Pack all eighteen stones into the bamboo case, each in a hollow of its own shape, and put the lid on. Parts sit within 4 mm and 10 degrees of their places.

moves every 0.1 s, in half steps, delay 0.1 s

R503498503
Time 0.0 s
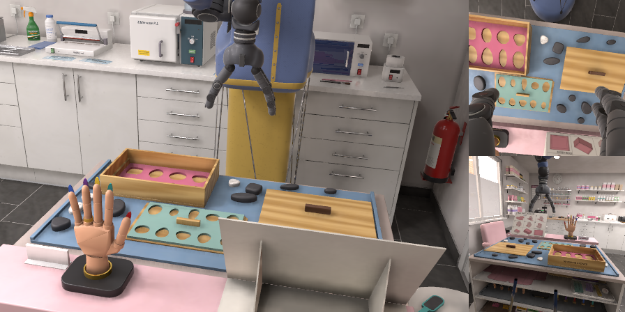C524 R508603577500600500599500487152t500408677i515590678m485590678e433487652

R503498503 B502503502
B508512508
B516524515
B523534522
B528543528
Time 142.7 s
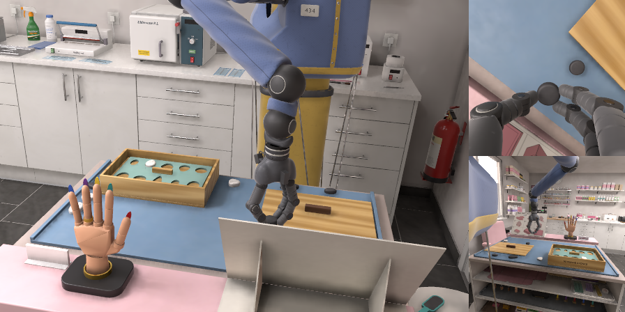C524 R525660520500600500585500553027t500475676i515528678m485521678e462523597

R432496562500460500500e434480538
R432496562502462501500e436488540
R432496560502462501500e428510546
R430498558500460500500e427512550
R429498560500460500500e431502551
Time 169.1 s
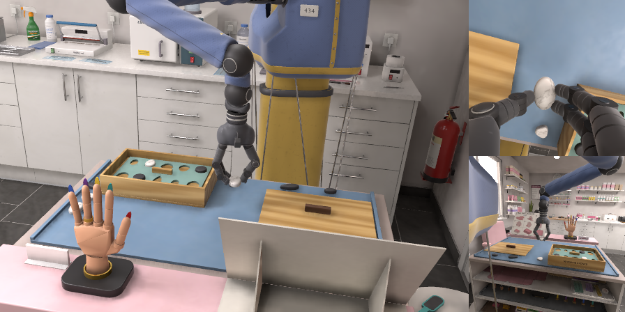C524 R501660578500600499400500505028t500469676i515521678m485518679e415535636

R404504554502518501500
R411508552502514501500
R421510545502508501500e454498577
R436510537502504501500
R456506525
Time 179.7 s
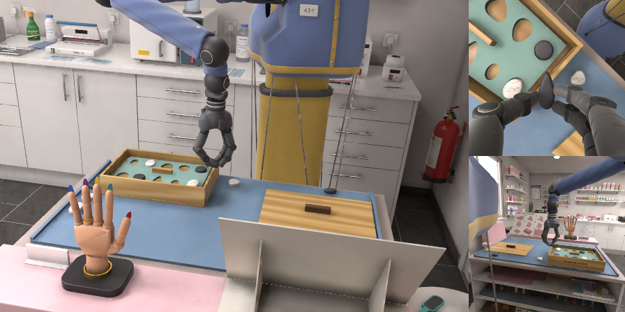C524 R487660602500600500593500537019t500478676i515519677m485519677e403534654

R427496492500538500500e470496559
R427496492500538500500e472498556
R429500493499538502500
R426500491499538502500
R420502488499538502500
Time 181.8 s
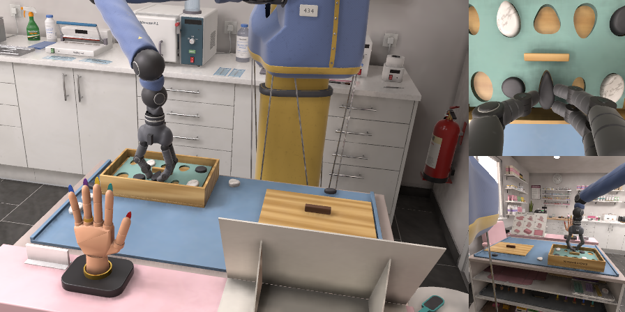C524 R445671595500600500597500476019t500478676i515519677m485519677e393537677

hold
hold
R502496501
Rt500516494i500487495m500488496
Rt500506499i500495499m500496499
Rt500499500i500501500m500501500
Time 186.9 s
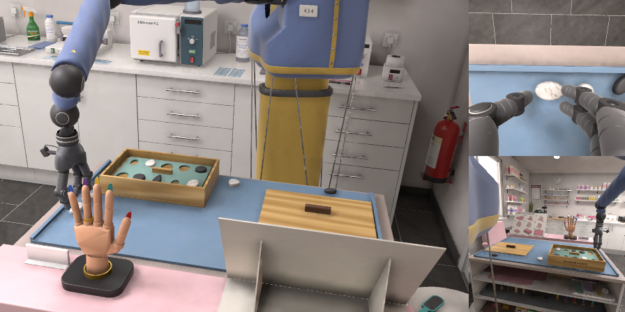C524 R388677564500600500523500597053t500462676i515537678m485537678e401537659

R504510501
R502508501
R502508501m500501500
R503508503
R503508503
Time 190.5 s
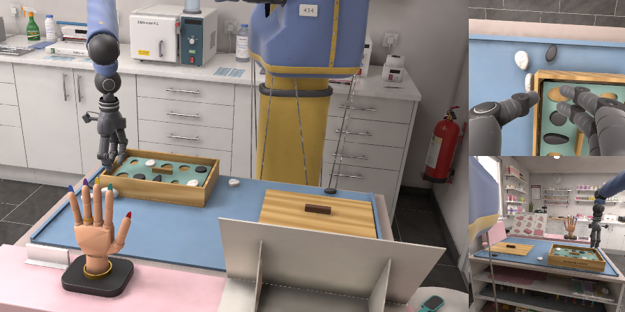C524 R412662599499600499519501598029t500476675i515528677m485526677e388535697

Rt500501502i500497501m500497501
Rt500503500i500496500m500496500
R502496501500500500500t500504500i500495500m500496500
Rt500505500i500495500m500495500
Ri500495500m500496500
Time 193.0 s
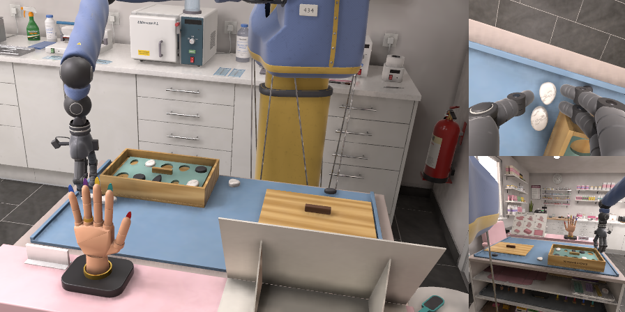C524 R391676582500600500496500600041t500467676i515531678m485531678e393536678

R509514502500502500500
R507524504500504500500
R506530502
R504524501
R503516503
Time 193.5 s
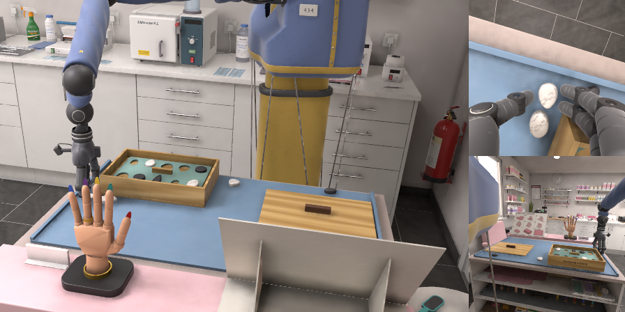C524 R392683582500600500497500600041t500467676i515531678m485531678e394538675

hold
hold
hold
Rt500505500i500496500m500496500
hold
Rm500496500
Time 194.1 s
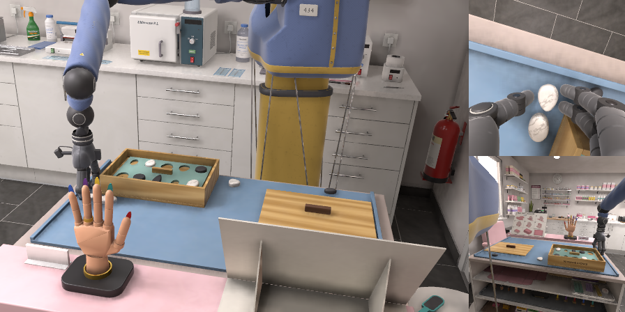C524 R392684582500600500498500600039t500469676i515531678m485530678e394539675

Rt500505500i500495500m500496500
Rt500505500m500496500
Ri500495500m500496500
Rt500505500i500494500m500496500
R502500501t500499500m500501500
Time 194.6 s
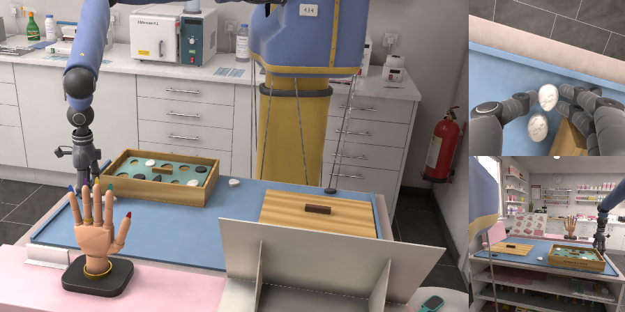C524 R392684583500600500498500600030t500475677i515529678m485525678e394539675

Ri500494500m500501500
Ri500493500
hold
Ri500493499
Ri500492499
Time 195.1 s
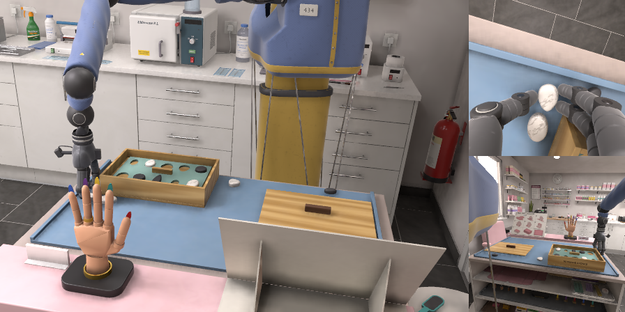C524 R392684583500600501498499600030t500474677i515527679m485526678e394539674

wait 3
Ri500492499
hold
Rt500505499i500494498m500496499
Rt500514496i500487496m500490497
Rt500522492i500481493m500483495
Rt500522491i500479493m500483494
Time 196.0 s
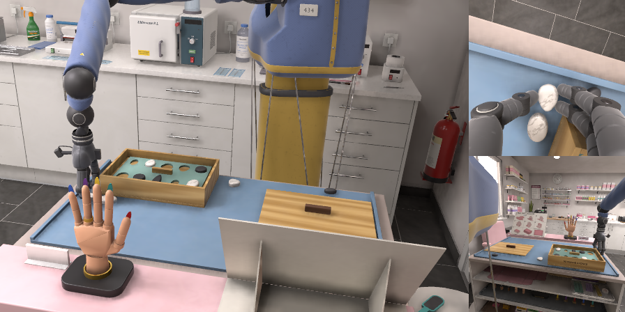C524 R392684583500600501498499600026t500477676i515525678m485524678e394539674

R503492500i500478493m500482494
R503478500t500521491
R503452503
R502424504
R503410505
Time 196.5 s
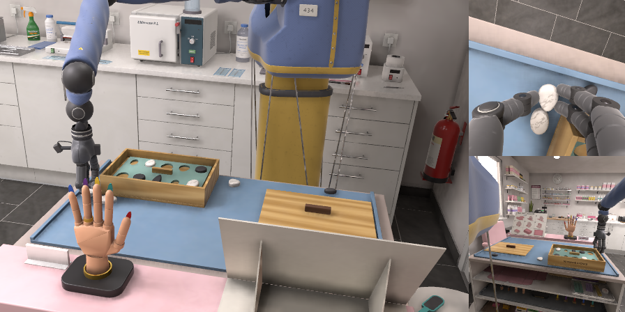C524 R392675582500600500498500600024t500477676i515524678m485523678e392537679

R505412504500502500500
R515432508500504500500
R526458512502508501500
R540480522503518500500
R550490528501528498500
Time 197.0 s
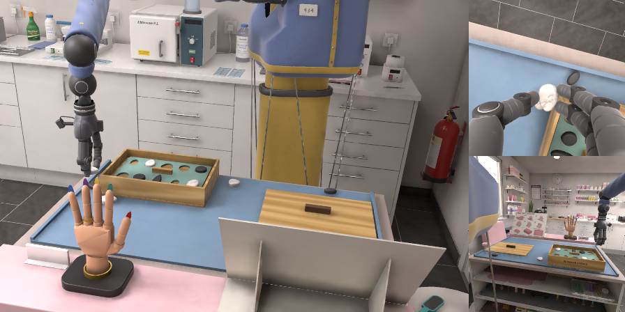C524 R397660585500600500505500600024t500477676i515524678m485523678e390534686

R554494532500534500500
R552494532500536500500
R549496529501538498500
R550498528501540498500
R548498527500538500500
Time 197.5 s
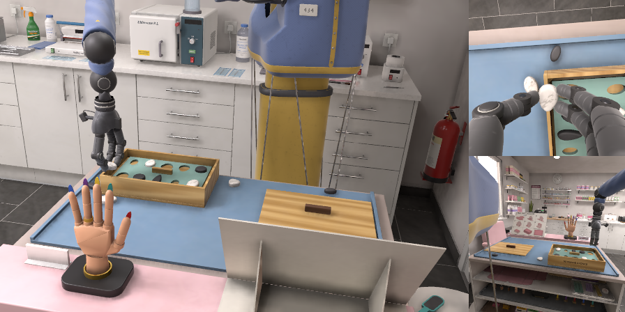C524 R411660593500600500538500592024t500477676i515524678m485523678e389535691

R547496528500538500500
R547496528501540498500
R549496529500540497500
R550496528498538499500
R550498528500538500500
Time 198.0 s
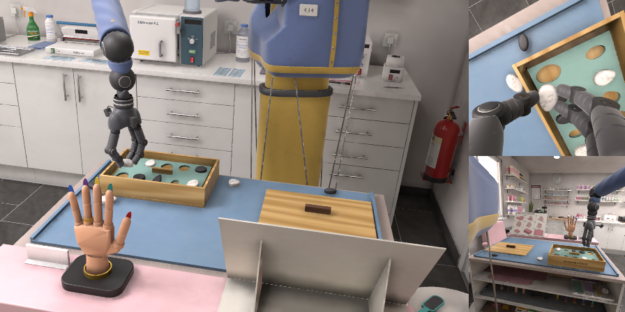C524 R422660599500600500567500575024t500477676i515524678m485523678e389535694

R548498527501538498500
R548496527501538498500
R549496529500540500500
R549496529500540500500
R547498528501538498500
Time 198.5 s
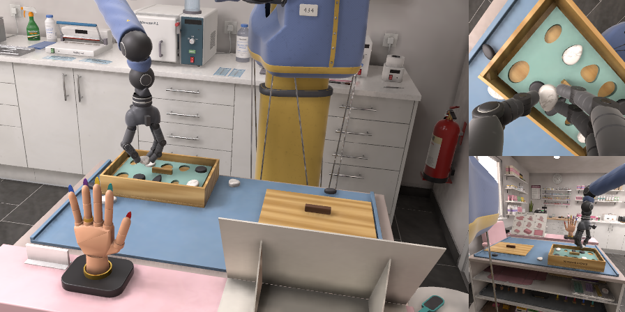C524 R436660607499600500590501543024t500477676i515524678m485523678e388536695

R550498528501538498500
R550498528500540500500
R548498527500540500500
R549500529500538500500
R550502531501538498500
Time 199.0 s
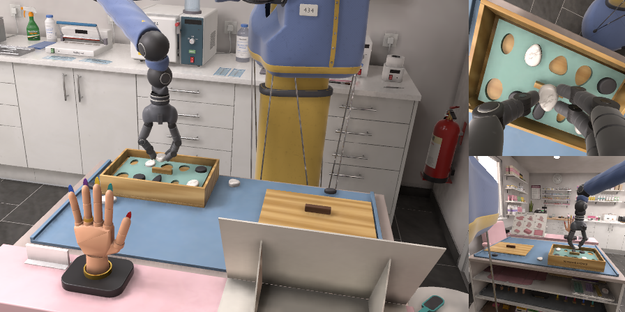C524 R449661614499600500600501507024t500477676i515524678m485523678e389536693

R554504532500536497500e501496487
R563508534498534499500e504496480
R560508532500524500500e503498479
R546506527501512498500
R529502518501504498500
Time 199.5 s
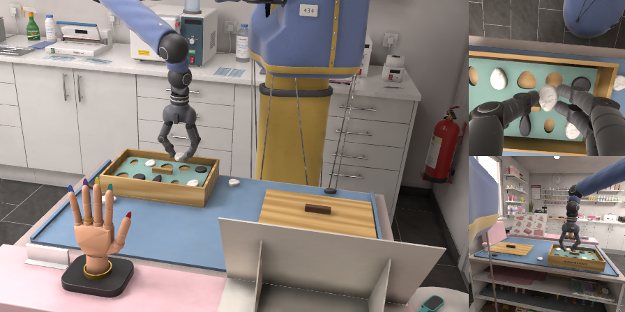C524 R463663621500600500598500482024t500477676i515524678m485523678e390536688

hold
hold
hold
hold
R503508505500502500500
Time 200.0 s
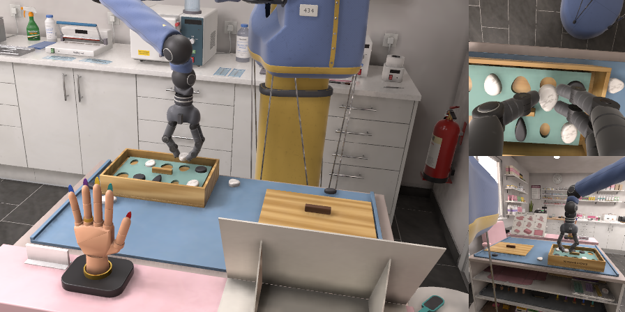C524 R464663622500600500598500482024t500477676i515524678m485523678e390536687

R505520507
R503530505
R500532503
R502528501
R503516503
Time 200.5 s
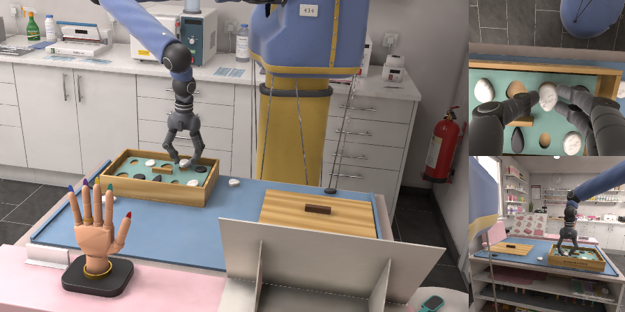C524 R464671623500600501598500481024t500477676i515524678m485523678e391538684

R502506504
hold
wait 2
Rt500511496i500490497m500491497
Rt500499500i500499500m500499500
Rt500499500i500501500m500502500
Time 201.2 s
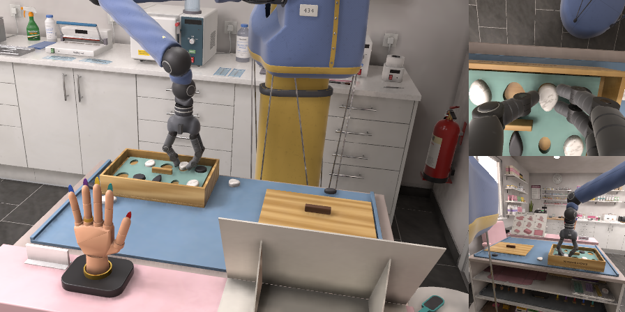C524 R464672623500600501598500481025t500476676i515524678m485523678e391538684

Rt500498500i500503500m500503500
Rt500499500i500504500m500504500
Rt500498500m500502500
hold
Ri500502500
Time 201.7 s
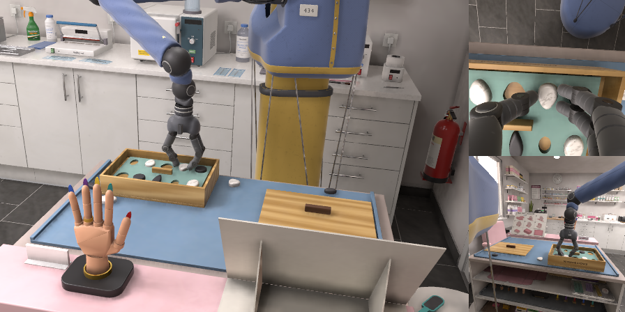C524 R464672623500600501598500481032t500473677i515528678m485527678e391538684

R504490501
R504476501
R518464500t500499500i500499500
R545462497500496500500
R573470493499486502500t500499500
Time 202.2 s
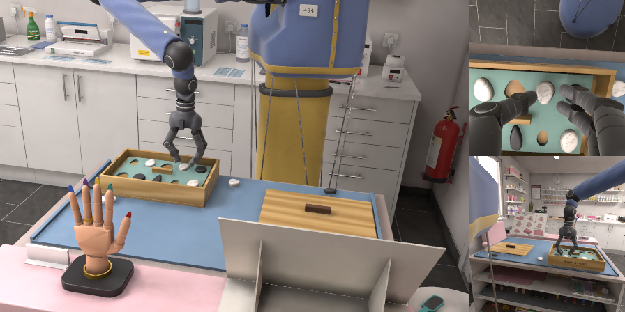C524 R469666623500600500598500482033t500472677i515528678m485527678e391537682

R596480488500474500500t500499500e531492410
R603490489500466500500m500501500
R597494490500462500500
R589498493500462500500
R588498494500462500500
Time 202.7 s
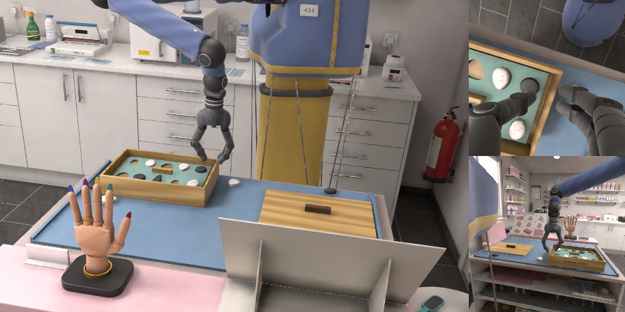C524 R491664619499600500600501509034t500471677i515528678m485527678e400536661

R586498493501462498500e553504416
R587500492501460498500e554502417
R589504490498460499500e557504420
R589506490498460499500
R586506490500462500500
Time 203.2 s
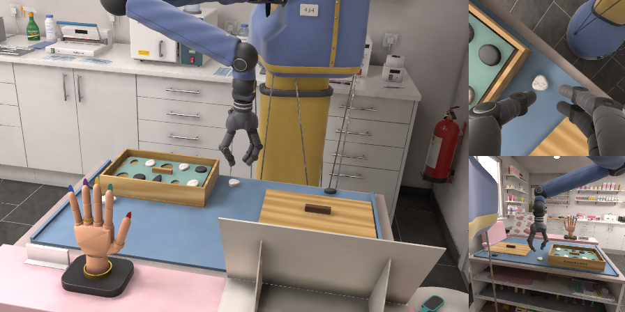C524 R516665616500600500588500548034t500471677i515528678m485528678e419538631

R586508493500462500500
R586510493500460500500e569512430
R586508493500460500500e571512435
R587506492498460499500e571508440
R587508492498460499500
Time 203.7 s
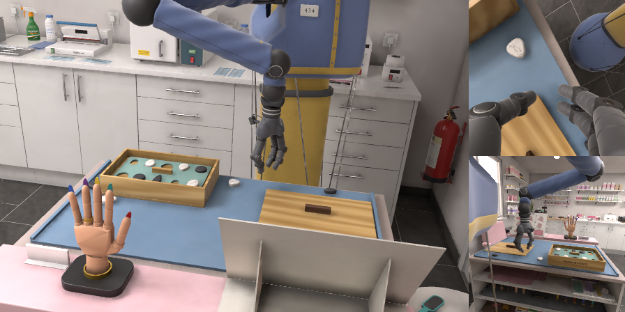C524 R539668613500600500565500576034t500471677i515528678m485528678e441541610

R586508493500462500500
R586508493500462500500
R586508493500460500500
R586508493501460498500e578508460
R590508491500462497500e581506462
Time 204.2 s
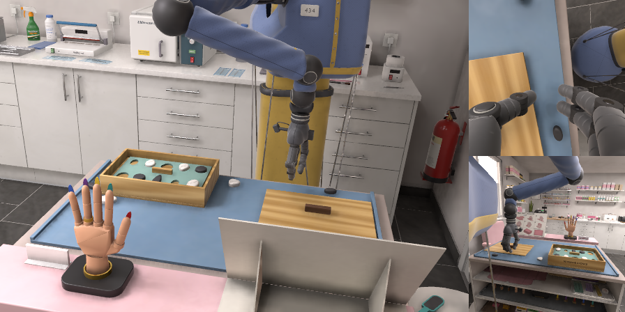C524 R562671611499600501532500595034t500471677i515528678m485528678e465544596

R594510490498462499500
R596512491498466499500
R596512491498476499500
R582512492500484500500
R559508496e554510487
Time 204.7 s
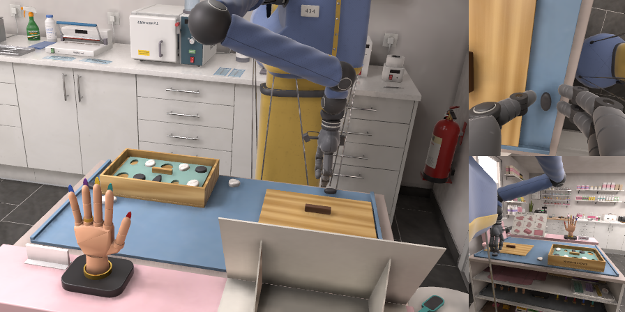C524 R586675607500600501506500600034t500471677i515528678m485528678e490548587

R533502499498498499500e527502494
R513498501
R503498503
hold
hold
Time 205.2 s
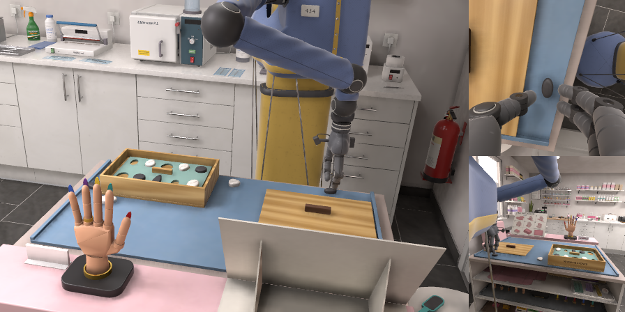C524 R590676607500600500505500600034t500471677i515528678m485528678e495548586

hold
R502508501
R499518502
R499528502
R500530500
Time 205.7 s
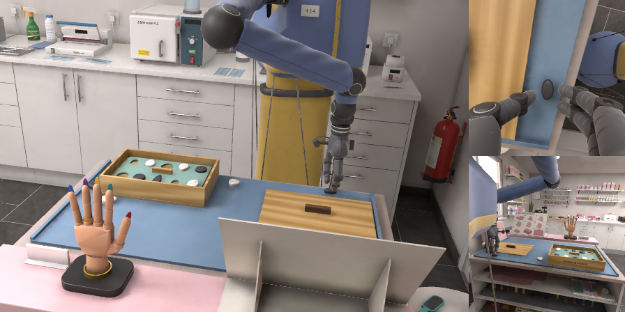C524 R590680607500600500505500600034t500471677i515528678m485528678e494551586

R502526501
R502518501
R502508501
R502502501
hold
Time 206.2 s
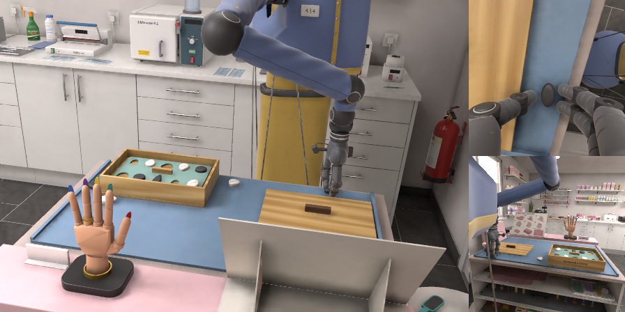C524 R590684607500600500505500600034t500471676i515528678m485528678e495554587

hold
Rt500505500i500495500m500496500
hold
R502500501m500496500
Rt500505500i500494500m500496500
Rt500505500m500496500
Rt500505500i500494499m500496500
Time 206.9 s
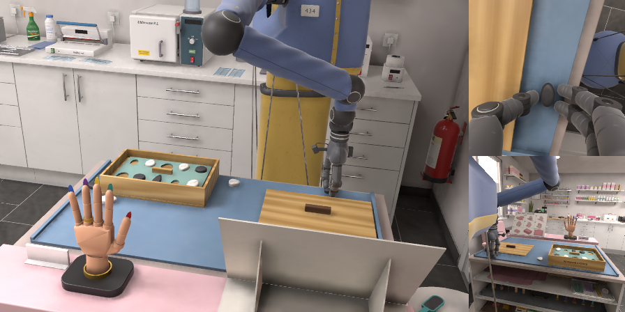C524 R590684607500600500505500600027t500476677i515527678m485523678e495554587

Rt500505500i500493499m500496500
Rt500505500m500496500
Rt500500501i500495500m500501500
Rt500507497i500494498m500495498
Rt500515493i500488495m500488495
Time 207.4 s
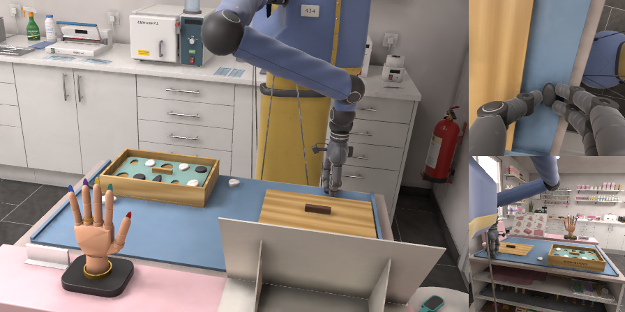C524 R590684606500600500505500600018t500481677i515522679m485520678e495554587

Rt500523489i500482493m500482493
R502494501t500521490
R500480503t500521490
R490458502
R474438499500496500500e468452503
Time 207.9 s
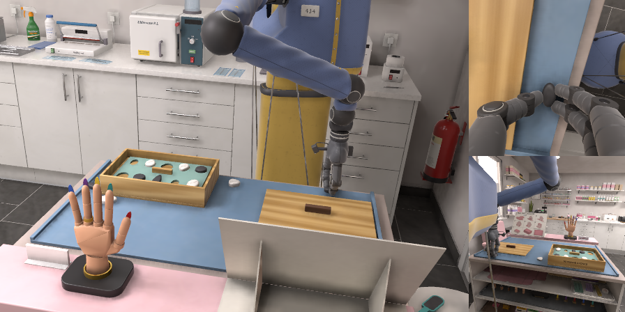C524 R590682606500600500505500600014t500483676i515521678m485518677e494553587

R454424497500488500500e447438509
R437418495500480500500e429434517
R423428494502474501500e417440525
R412446491502468501500e403450535
R403468492500462500500e392464544
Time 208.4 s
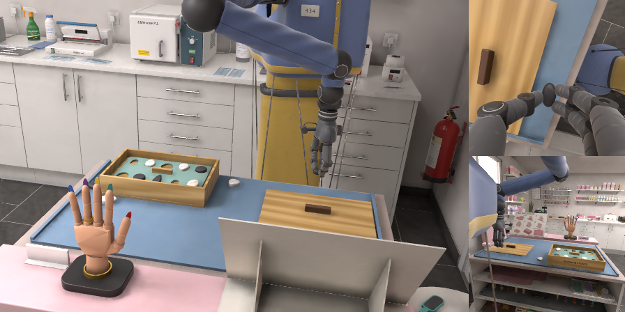C524 R574663605500600500488500599014t500483676i515521678m485518677e473535592

R396486491500462500500
R393494491500462503500
R393496491500462503500
R395498493500462503500
R393498491499462502500e403486571
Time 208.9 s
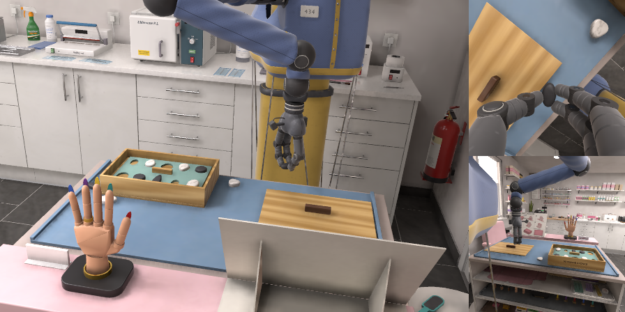C524 R548660603500600500457500590014t500483676i515521678m485518677e450531604

R394498490500462500500e407484575
R394498490500462500500e407488581
R393496491499462502500
R393498491499462502500
R395498493500462503500
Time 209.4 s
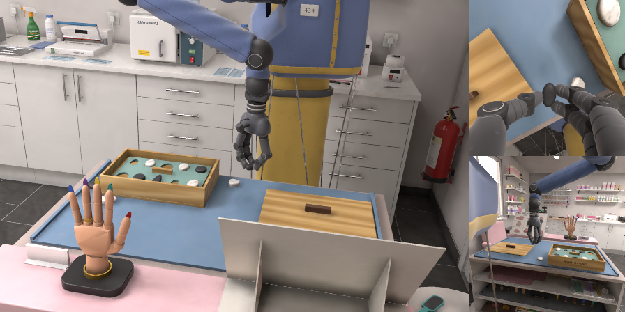C524 R516660600501600500426500567014t500483676i515521678m485518677e421528629

R394496490500462503500e430496585
R394496490499462502500e439498585
R393498491499460502500e442500587
R393502494499462502500e447506584
R393502491500466500500e455502578
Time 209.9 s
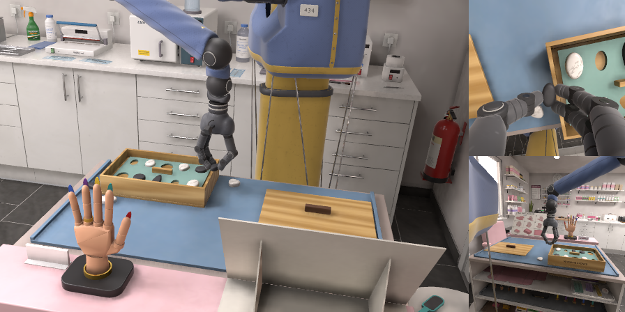C524 R487660597500600500407500537014t500483676i515521678m485518677e404528652

R396506491502474501500e462508570
R407512493500484503500e470516559
R426506493499490502500e479508548
R450504496
R472504499
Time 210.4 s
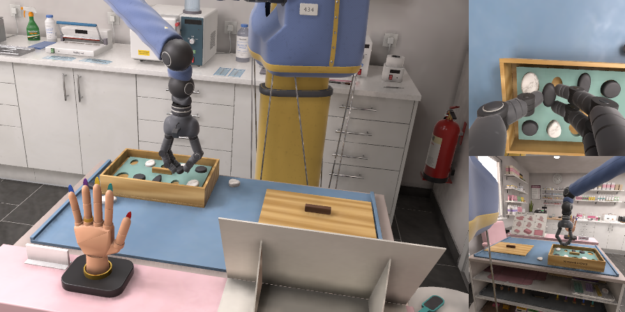C524 R463663594501600501402501520014t500483676i515521678m485518677e398529665

hold
R500498503
R503496503499500502500
hold
hold
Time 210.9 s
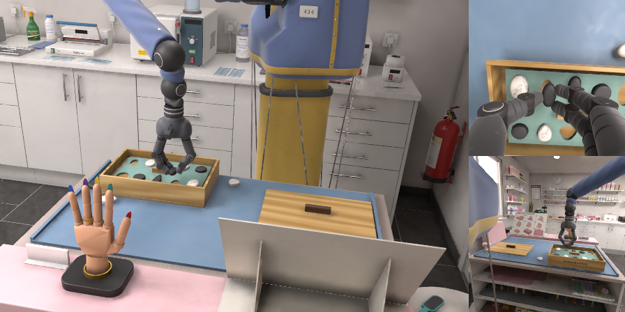C524 R459664594500600500402500519014t500483676i515521678m485518677e397530668

R505506507500498500500
R509516511500496500500
R509528508e500526497
R506534505
R502530504
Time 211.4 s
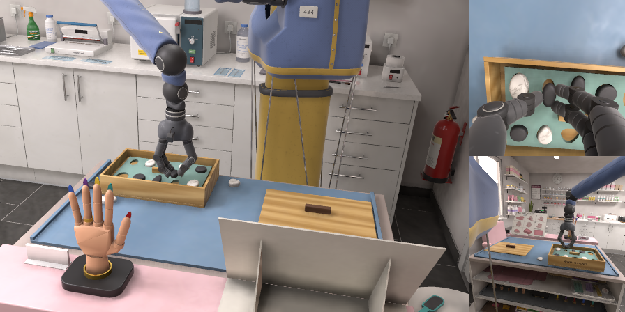C524 R461669595500600500401500517014t500483676i515521678m485518677e397533666

R502516501
R503506503
hold
hold
hold
